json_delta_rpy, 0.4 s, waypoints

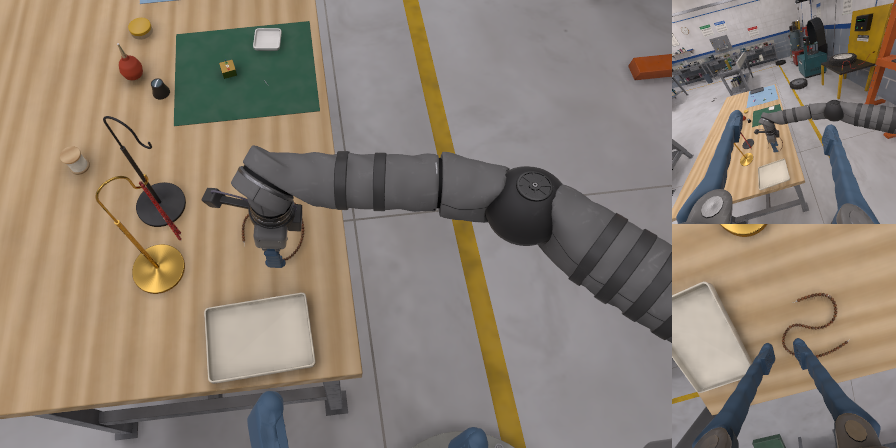R 681 17 914, 7 5 -100, 73 -69 1, 30. L 328 139 1423, 71 -64 -29, -70 -62 -36, 124. Camera 316 167 1791, 34 -27 -90, -66 -75 -3

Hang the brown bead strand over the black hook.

{"right": {"position": {"x": -1.6, "y": -1.7, "z": -44.8}, "rotation": {"roll": -3.0, "pitch": 3.8, "yaw": 4.8}}, "left": {"position": {"x": -0.1, "y": -0.1, "z": 0.0}}}
